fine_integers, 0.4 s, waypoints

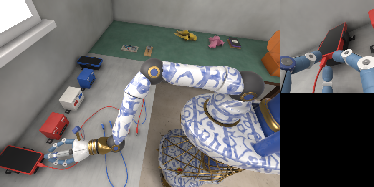R 730 317 867, 93 37 -5, 11 -42 -90, 22, tips 0 -18 147, 16 9 147, -17 11 147. Base. Camera 385 414 1447, 9 -64 -76, -98 -19 5
73024,31747,86712,-16541,6516,-12320,2229,0,-1843,14673,1625,933,14665,-1728,1059,14690,0,0,0

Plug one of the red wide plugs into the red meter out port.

71055,30625,91045,-16523,6512,-12331,2138,0,-1902,14679,1589,922,14652,-1596,986,14673,19,4,-1
